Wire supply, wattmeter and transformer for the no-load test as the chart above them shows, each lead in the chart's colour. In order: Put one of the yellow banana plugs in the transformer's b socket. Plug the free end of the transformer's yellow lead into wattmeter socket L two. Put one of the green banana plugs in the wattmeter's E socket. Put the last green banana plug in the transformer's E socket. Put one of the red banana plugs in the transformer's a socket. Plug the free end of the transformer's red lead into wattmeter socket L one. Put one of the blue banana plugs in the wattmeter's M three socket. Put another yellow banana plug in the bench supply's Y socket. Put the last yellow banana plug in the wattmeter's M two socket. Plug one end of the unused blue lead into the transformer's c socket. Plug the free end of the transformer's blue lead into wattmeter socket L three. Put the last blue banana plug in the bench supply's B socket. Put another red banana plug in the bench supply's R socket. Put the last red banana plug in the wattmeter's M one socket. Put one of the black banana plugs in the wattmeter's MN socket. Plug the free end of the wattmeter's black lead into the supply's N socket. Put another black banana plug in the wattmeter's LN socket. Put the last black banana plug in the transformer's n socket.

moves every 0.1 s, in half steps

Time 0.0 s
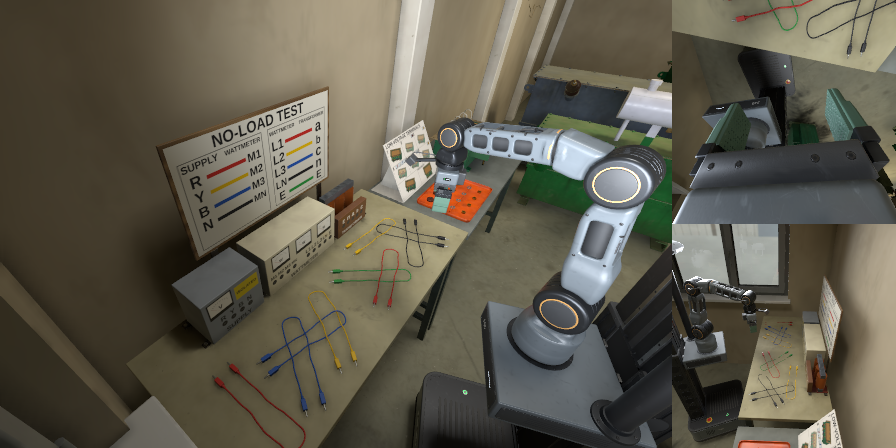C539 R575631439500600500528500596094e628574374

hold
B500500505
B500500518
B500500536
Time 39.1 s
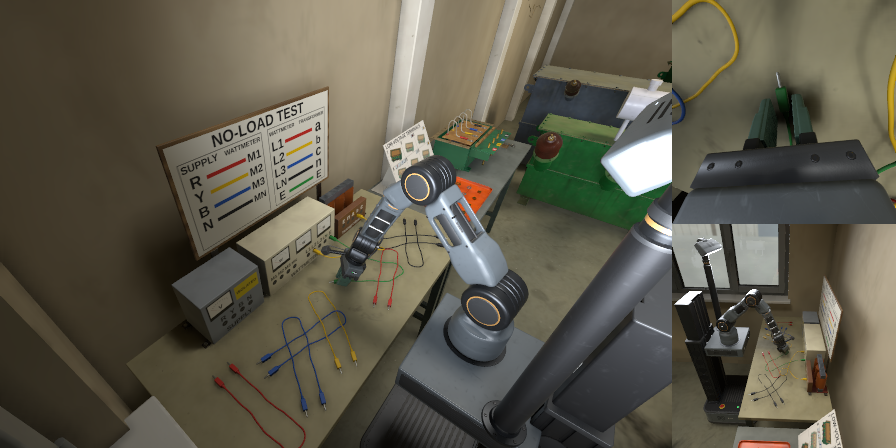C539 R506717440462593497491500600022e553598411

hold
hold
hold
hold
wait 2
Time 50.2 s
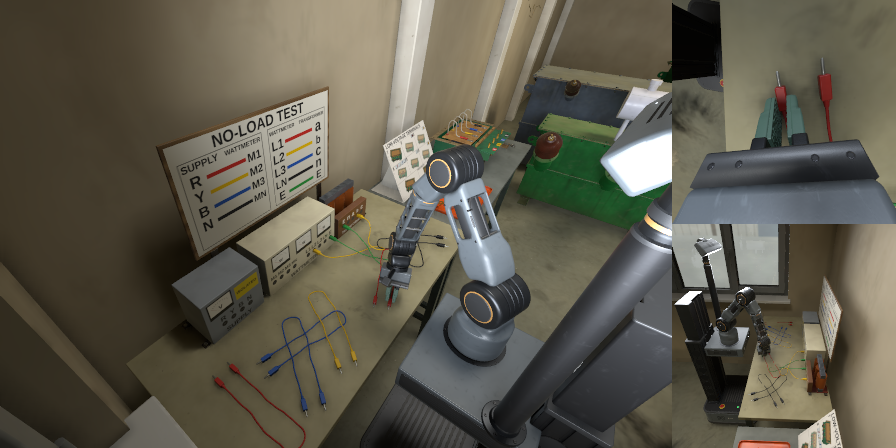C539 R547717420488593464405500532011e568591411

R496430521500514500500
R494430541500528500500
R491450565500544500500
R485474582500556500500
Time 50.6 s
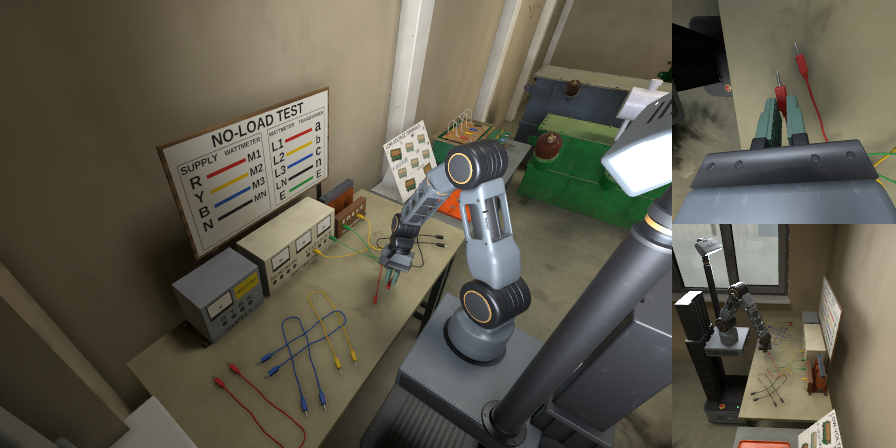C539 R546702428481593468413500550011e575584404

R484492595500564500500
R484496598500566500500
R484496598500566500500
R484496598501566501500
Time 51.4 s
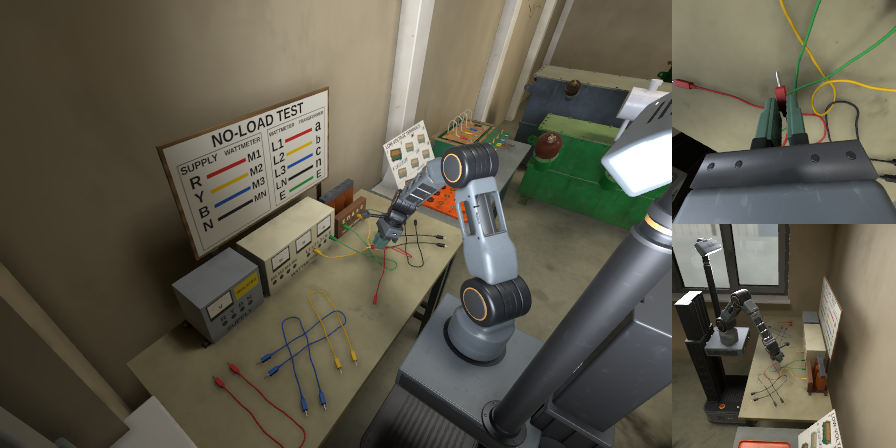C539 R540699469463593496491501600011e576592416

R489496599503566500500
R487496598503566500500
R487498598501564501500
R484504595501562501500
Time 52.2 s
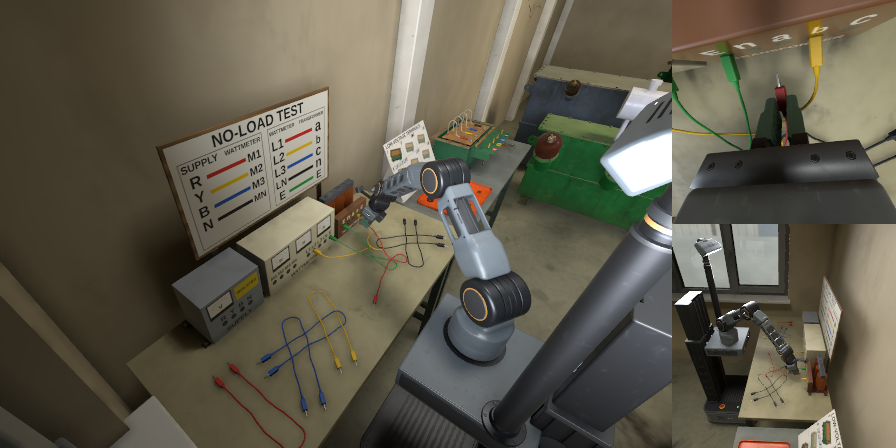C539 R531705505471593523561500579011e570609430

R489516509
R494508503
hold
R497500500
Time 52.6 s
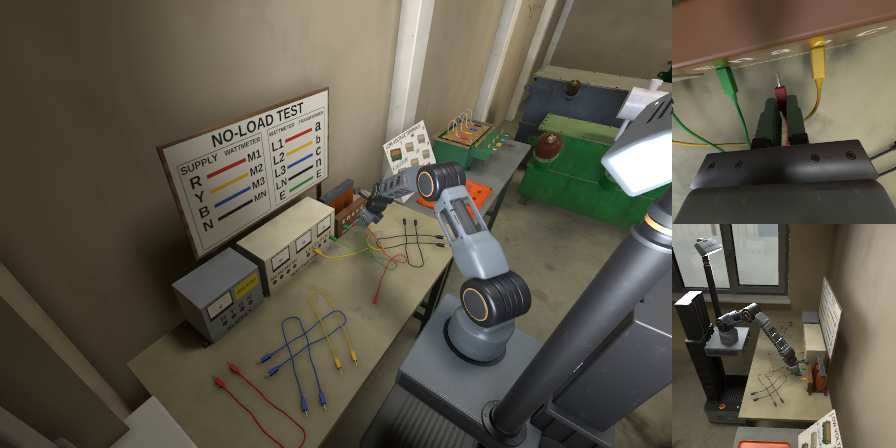C539 R530707506470593523562501579011e569611431

R499500501
hold
hold
hold
R502498504
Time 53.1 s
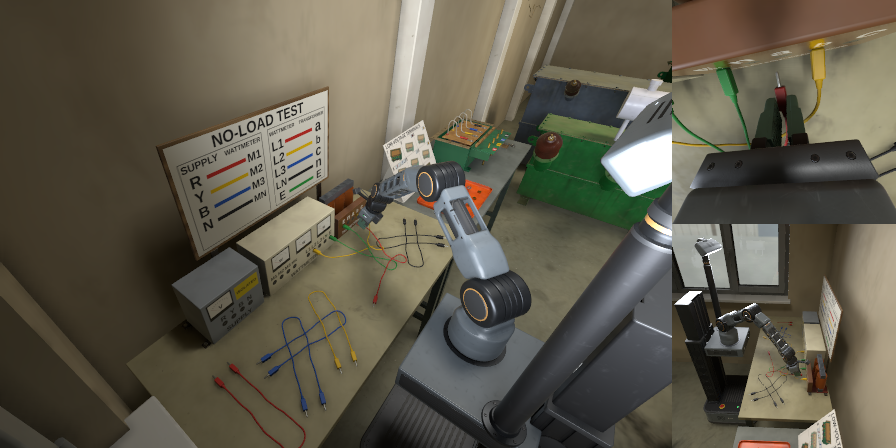C539 R530707507470593523562500579011e569611432

R500498508
R499498510
R499498510
R497496511
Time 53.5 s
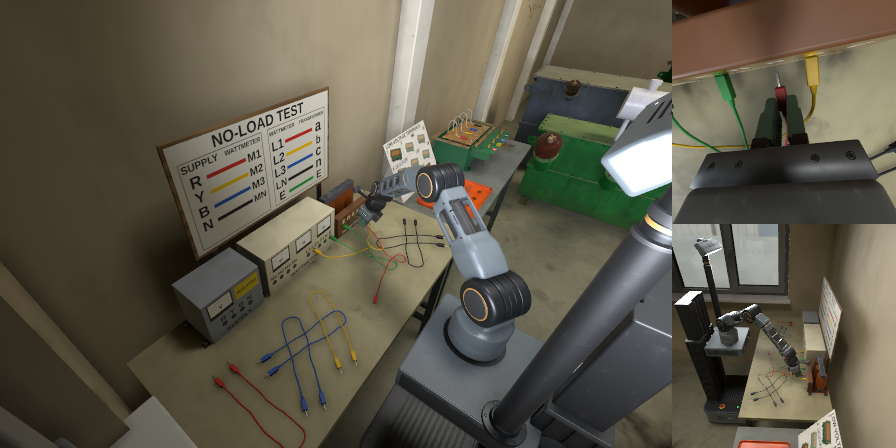C539 R530707509470593523562500579011e569613432

R496496510
R493498510
R492498509
R492500509
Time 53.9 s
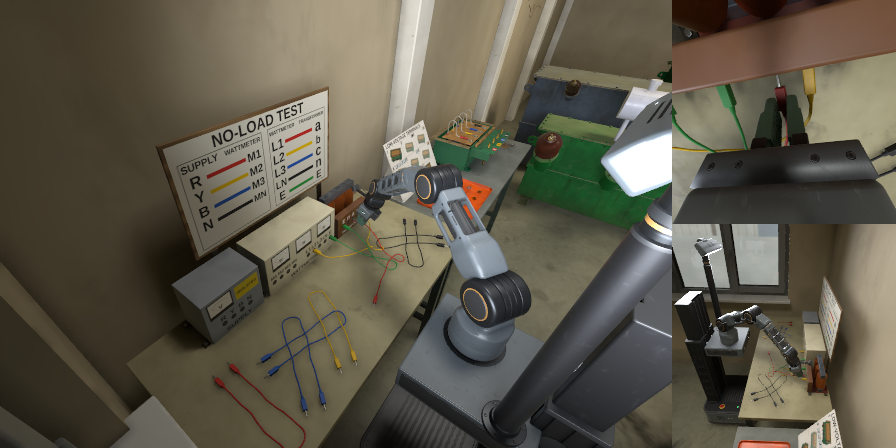C539 R528706511470593523562501579011e568614433

R490500507
R490502507
R489502509
R488502510
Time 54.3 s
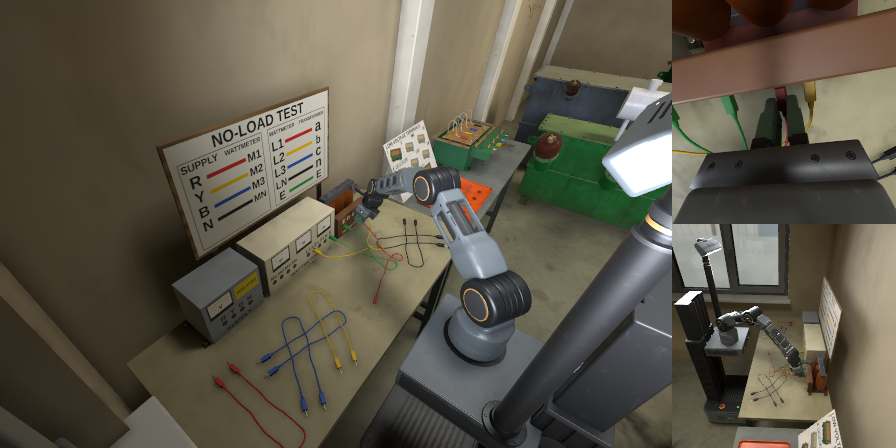C539 R527706512471593522562501579011e567616434

R489502509
R486502512
R483502512
R481500515
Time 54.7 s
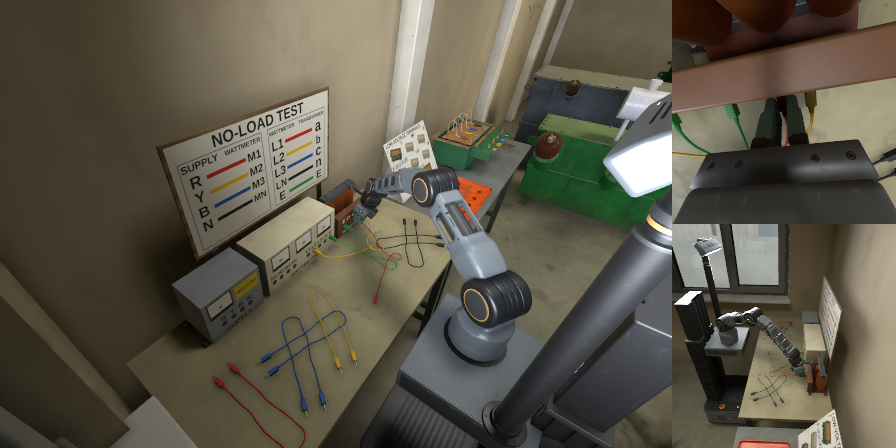C539 R526706513471593522562501579011e567618434

R483500515
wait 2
R488502510
hold
R489502509
R496500504
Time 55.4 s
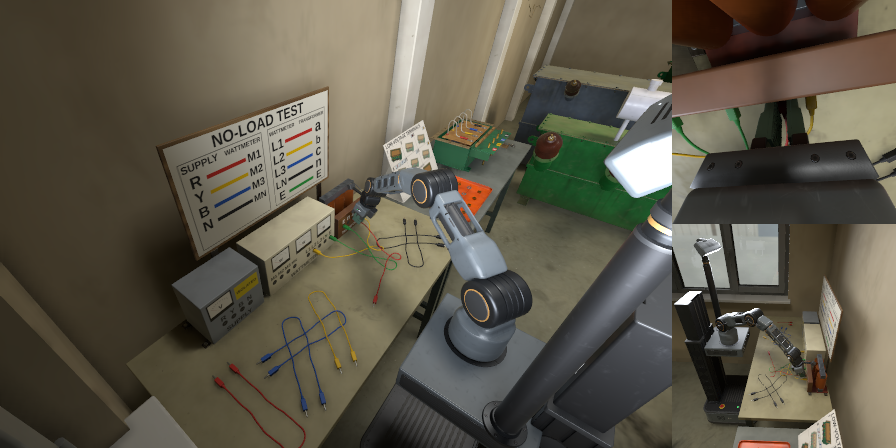C539 R525706513471593521562501579011e566618435

R501498499504500501511
R503498497
hold
R501498499500500503500
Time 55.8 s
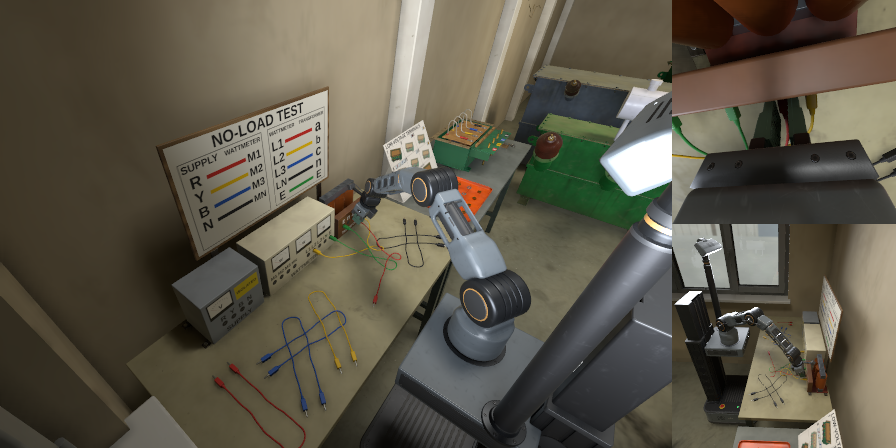C539 R525706513471593523561500579018e566617434

hold
hold
R503498500
R510478493
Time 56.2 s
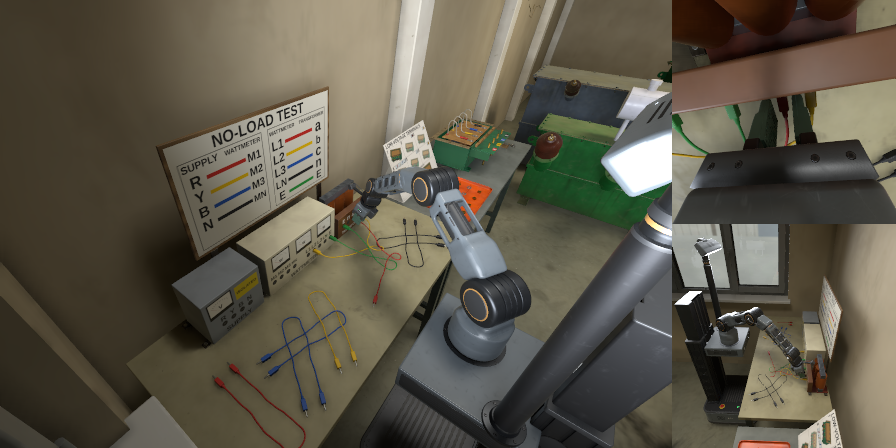C539 R526706513470593523562500579022e567617434

R518458484
R526448464500490500500
R528454444500478500500
R520472423499460499500
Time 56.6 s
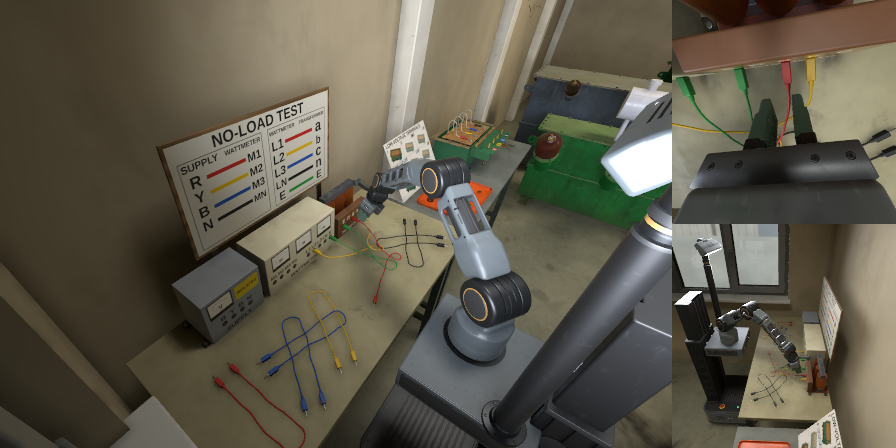C539 R530696506468592521556500583022e571606428

R507492408499446499500
R501502402499438499500
R503504401499436499500
R504504399500436500500
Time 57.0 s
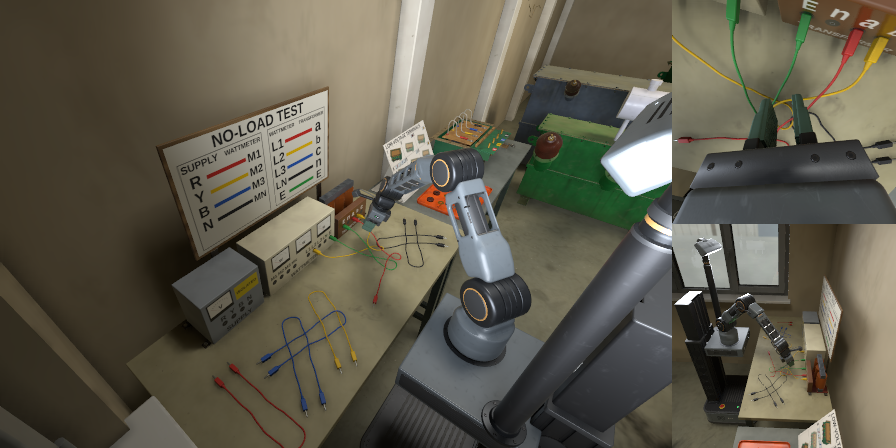C539 R532695486463593506517500599022e573597421

R503506398500436500500
R503504401499436499500
R503504401499436499500
R506504401497436500500
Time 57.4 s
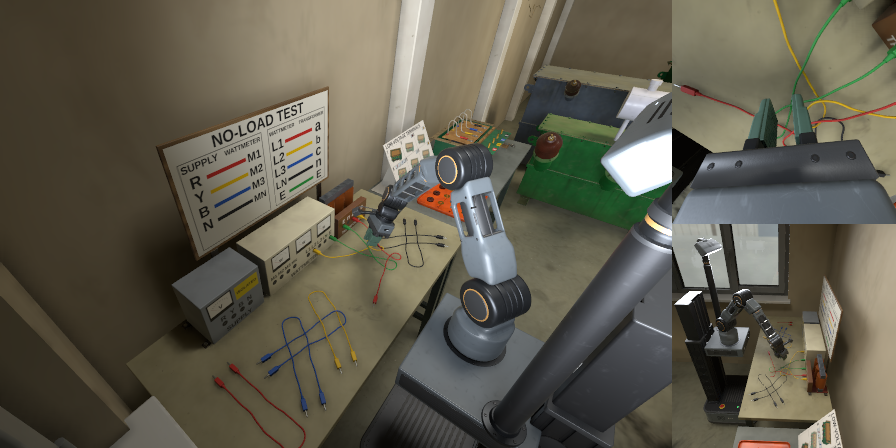C539 R533696465464593490471499596022e573591414

R506506401497436500500
R506504401499436499500
R506504401499436499500
R507506402499436499500
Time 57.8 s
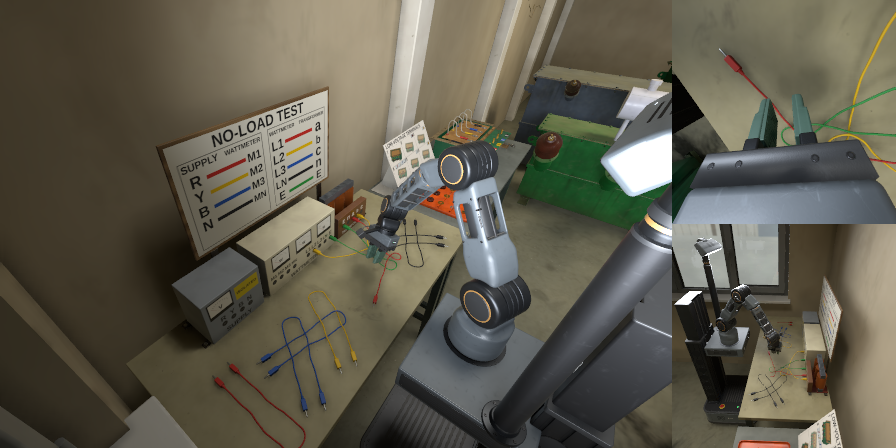C539 R534697444473593475431500572022e572587408

R507510405499438499500
R506516415499444501500
R507522429499452501500
R506526453499468499500
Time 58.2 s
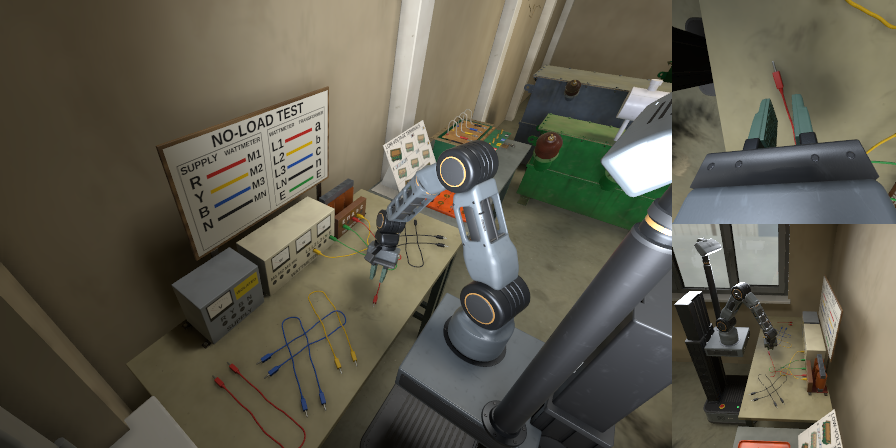C539 R535701426485593466407499538022e569585403

R502524474499486499500
R500516492500494500500
R500508497
hold
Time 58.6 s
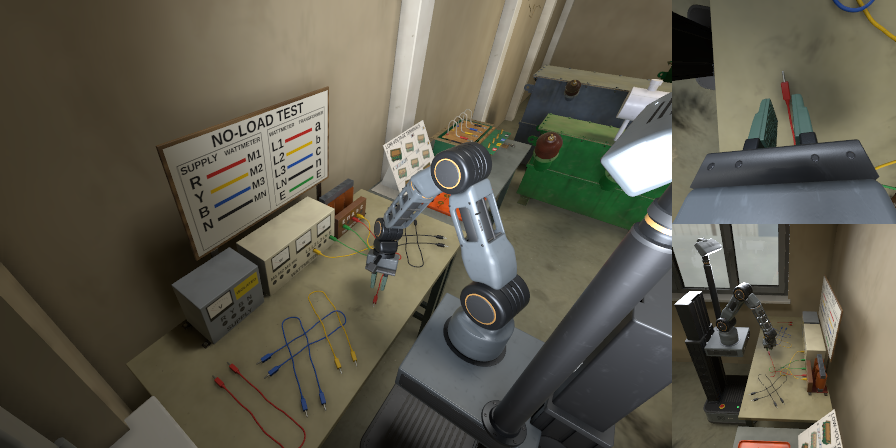C539 R536705422488593465405500531022e567586404

hold
hold
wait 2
R500518500500502500500
R500536500500504500500
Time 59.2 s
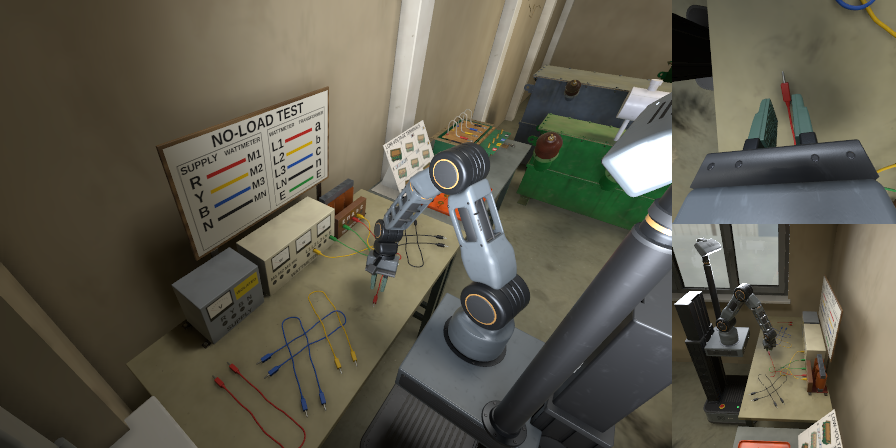C539 R536707422488593465405500532022e566587405

R500548500
R501548501500502500500
R501540501500502500500
R499526501
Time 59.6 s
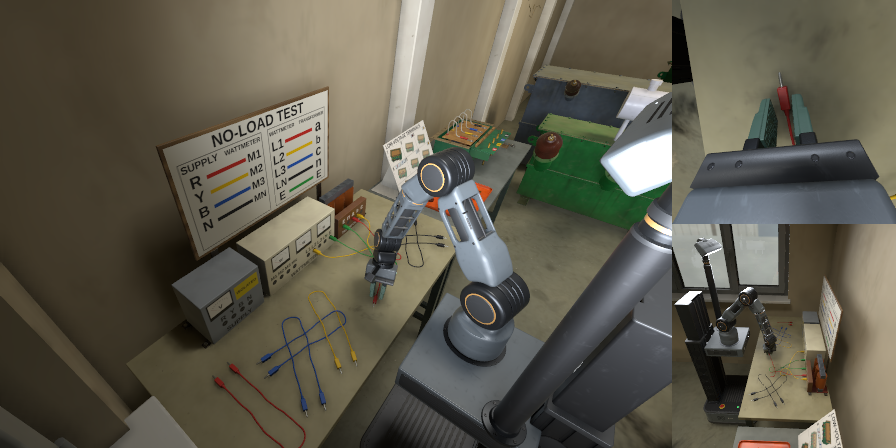C539 R536716422488593464406500533022e562593411

R500514500
R500506500
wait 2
R500500500500500500478
hold
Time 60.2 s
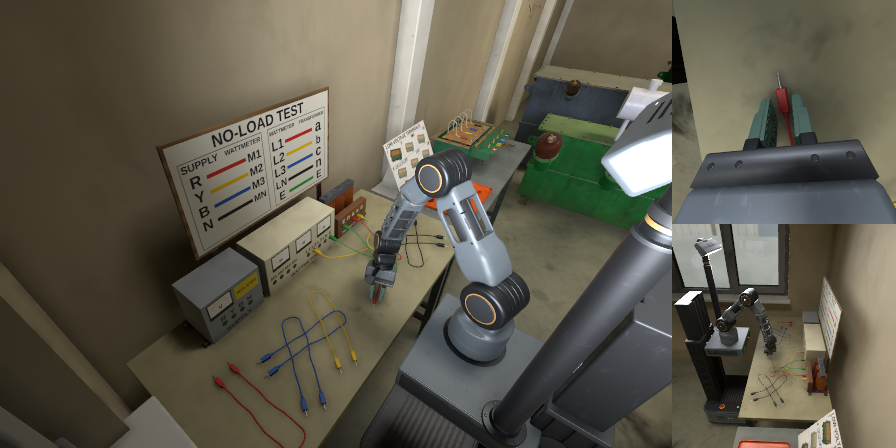C539 R535717422487593465406500533022e561594412

hold
hold
hold
hold
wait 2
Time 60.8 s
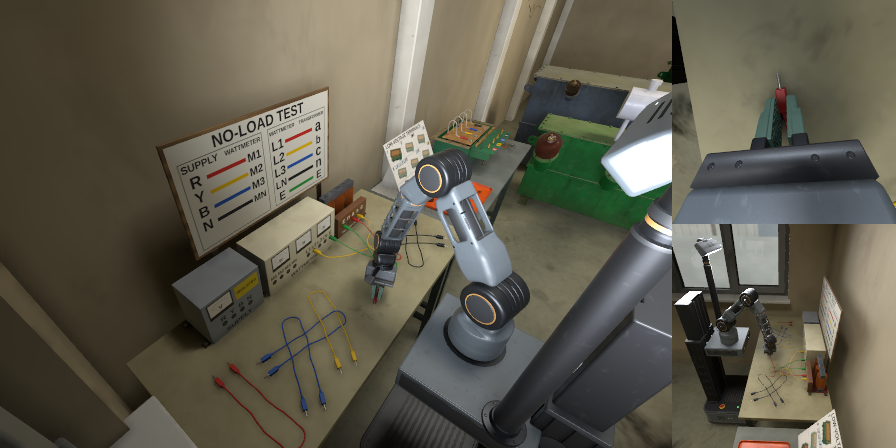C539 R536718422487593465406500533011e561594412

R500472500500502500500
R496444502500504500500
R485428508500518500500
R471430514500534500500
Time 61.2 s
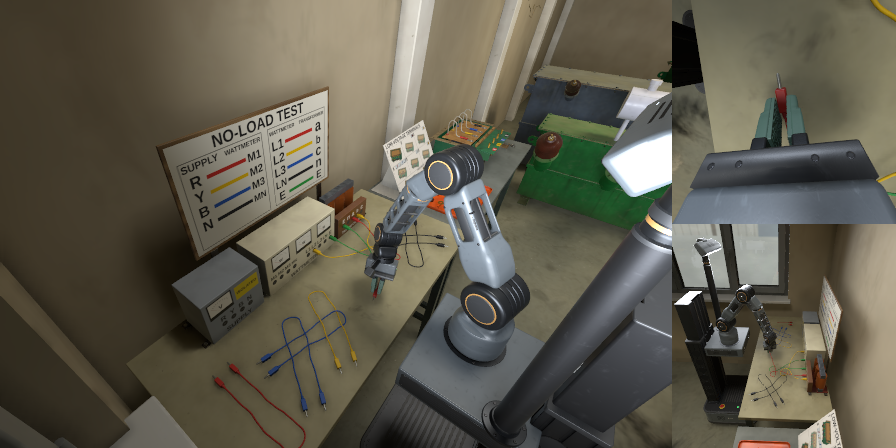C539 R534708423485593466408500539011e566588406

R457450522500552500500
R447476527500564500500
R441492533500570500500
R441496533501572501500
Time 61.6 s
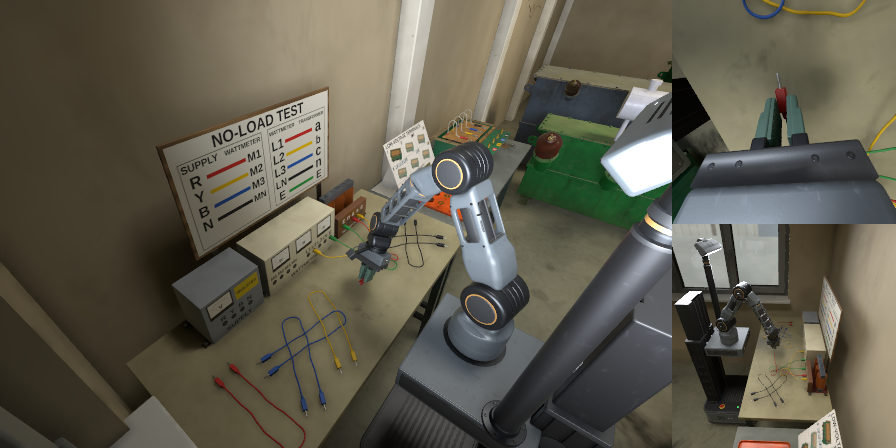C539 R524701428473593475433501574011e567586402

R443496534501572501500
R444496533501574501500
R443494534500574503500
R444494533501572501500
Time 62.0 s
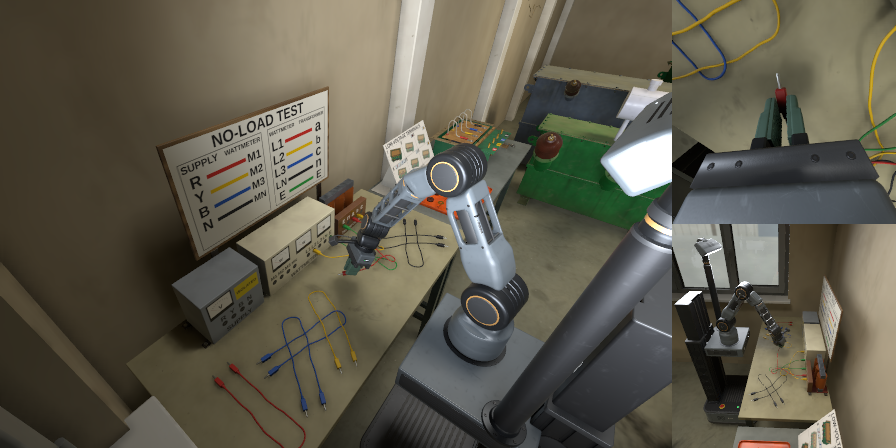C539 R511700436463593493481500598011e563586401

R446494534501572501500
R444494533501572501500
R450494530500564503500
R457496525500556503500
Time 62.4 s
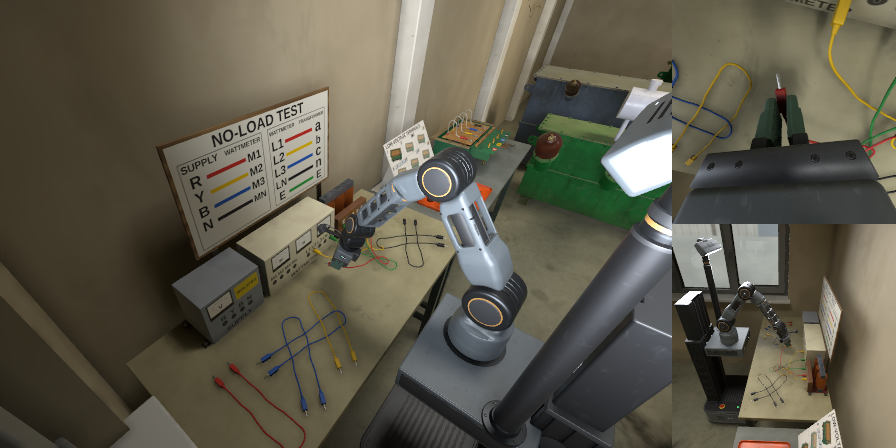C539 R501699442464593510526500596011e558588400

R458506527499550501500
R450526533499542501500
R447542535500534500500
R461538527500520500500
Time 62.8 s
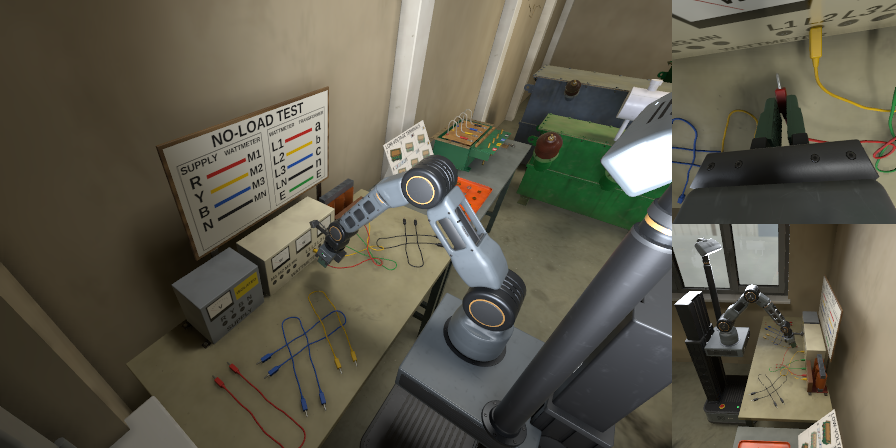C539 R490704449470593522559500581011e550595403

R478526515
R492514509
R496508504
hold
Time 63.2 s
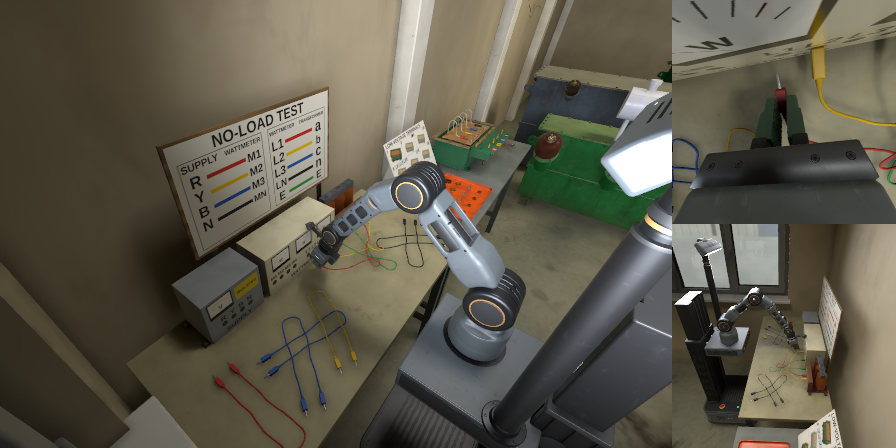C539 R487708452471593523562500579011e546599405

hold
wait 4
R500498506
R499498510
R499498510
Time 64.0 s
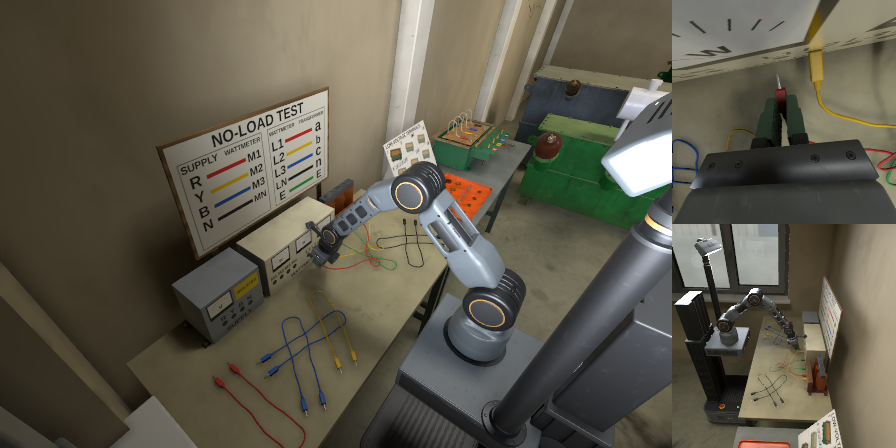C539 R487707453471593523562500579011e546600405

R499498510
R499496510
R496498510
R495498509
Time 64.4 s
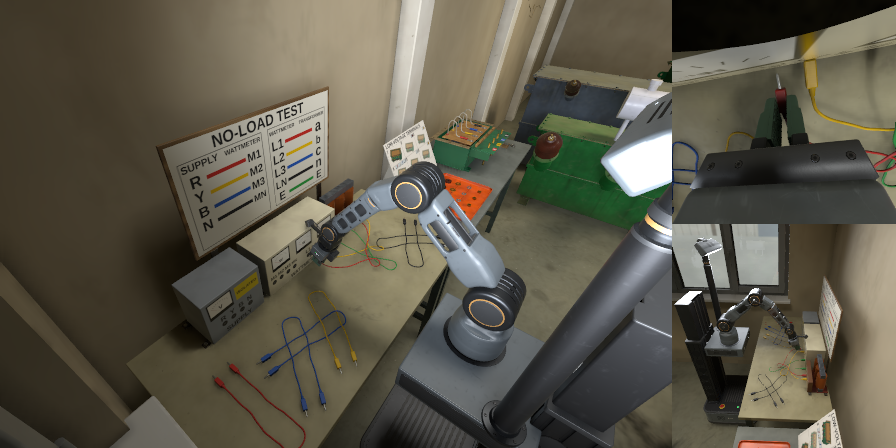C539 R486707455471593523562500579011e546600406

R495500509
R493500507
R493500507
R490498507
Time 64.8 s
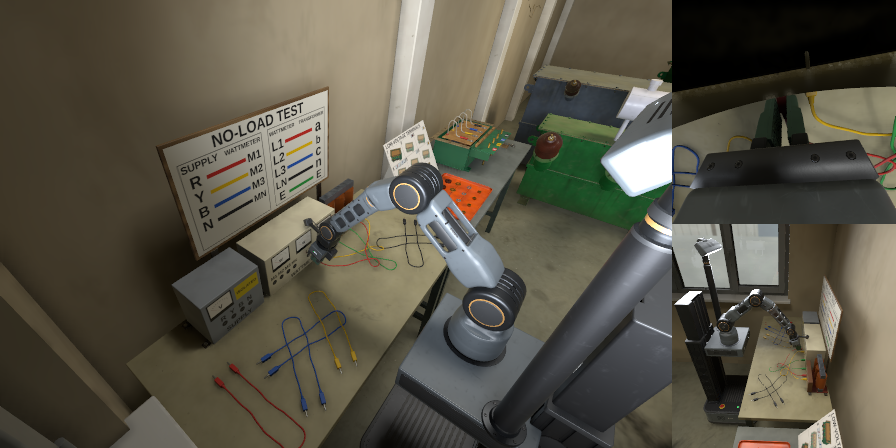C539 R485707456471593523562500579011e546601407

R489500509
R489500509
R489500509
R490500507
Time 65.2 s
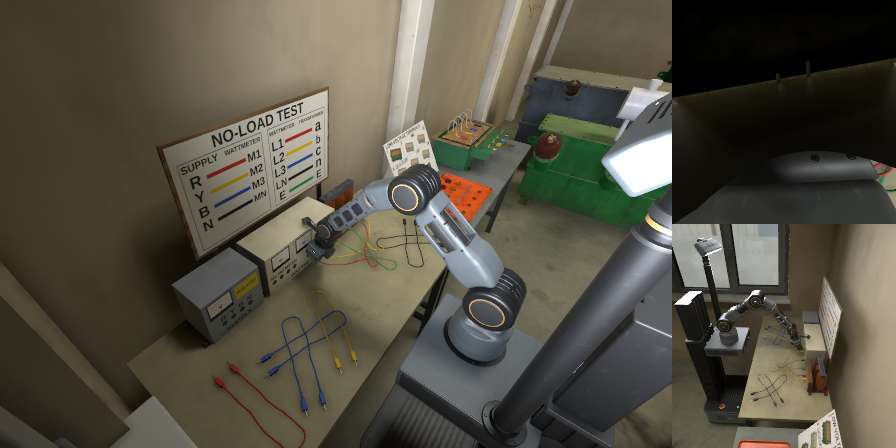C539 R483706457471593523562500579011e545603407

R489502509
R486502512
R485502513
R483502515
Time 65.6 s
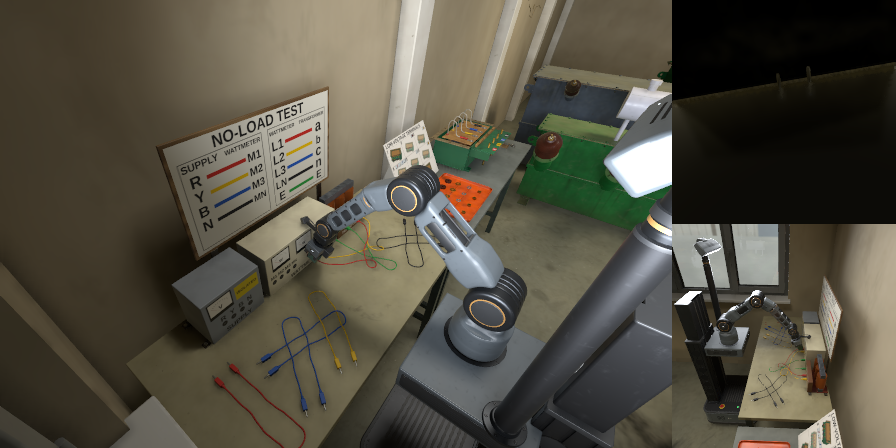C539 R482707458471593522561500579011e544604408

R486500512
hold
hold
R493500504
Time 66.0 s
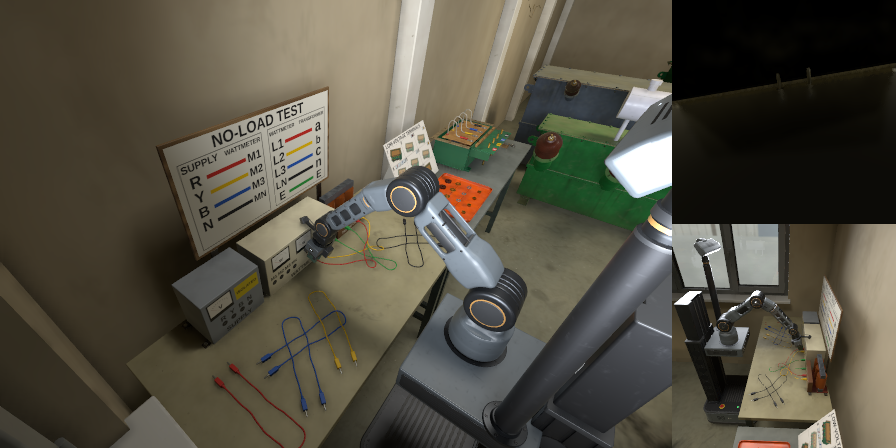C539 R482706458472594522562500579011e544604408

R500500500504500504511
R501498499
R501498499
hold
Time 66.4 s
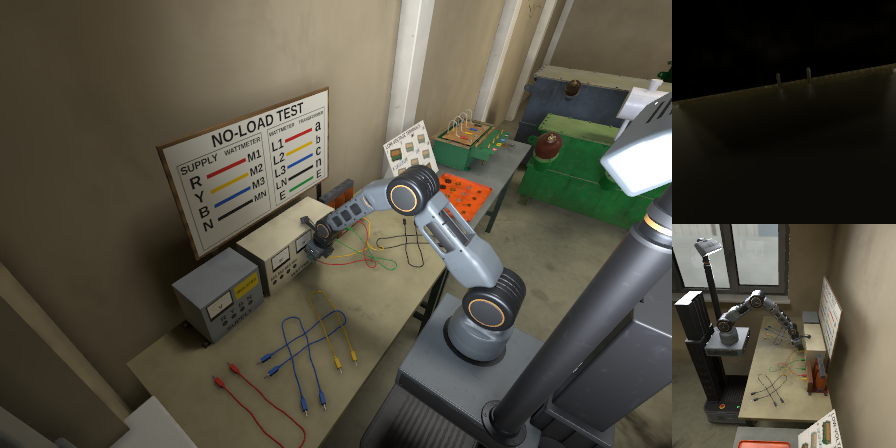C539 R482706458471593523562500579022e545603407

R501496499
R510476493
R516456483
R520450461500492500500
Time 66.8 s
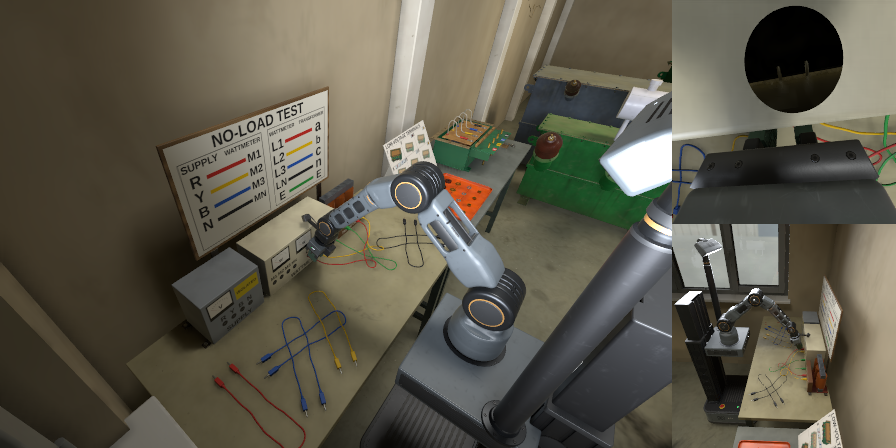C539 R484702456470593524562500579022e547599405

R515456437500482500500
R495474410499468499500
R474492390499456499500
R466504382499450499500
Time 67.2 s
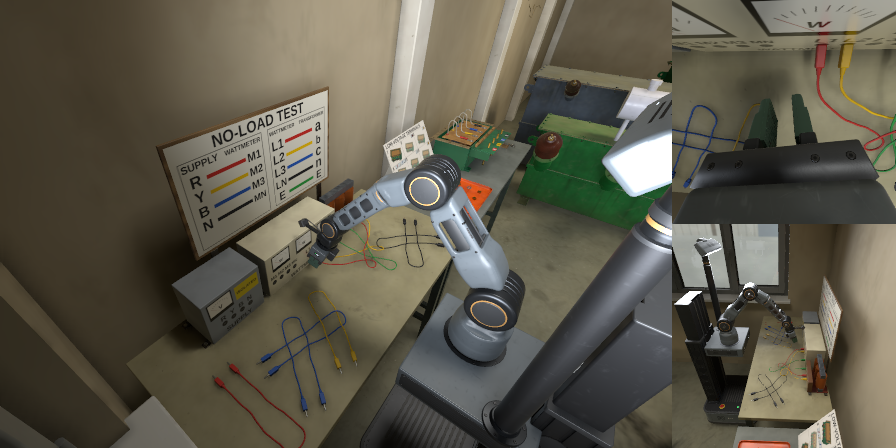C539 R483695439466593516543500590022e551591396

R464506381500448500500
R464504378500446500500
R463504379500446500500
R463506379499448499500
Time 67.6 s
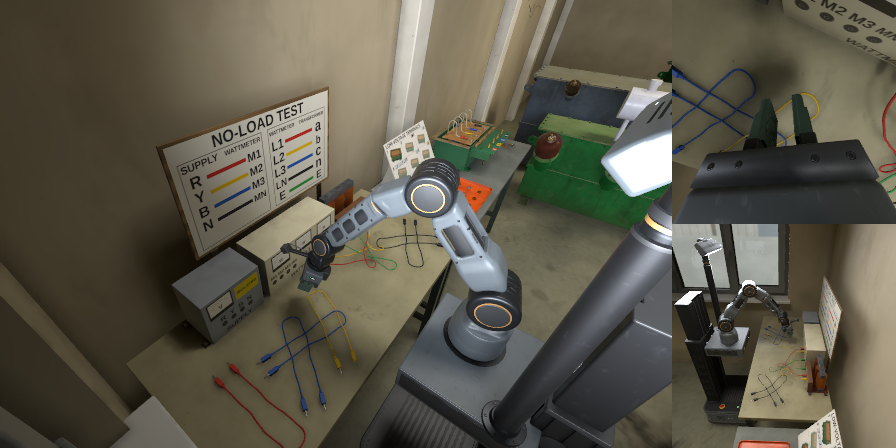C539 R476696413462593503506499600022e548590388

R464506378499448499500
R464506378499448499500
R465506379499448501500
R465506379499446501500
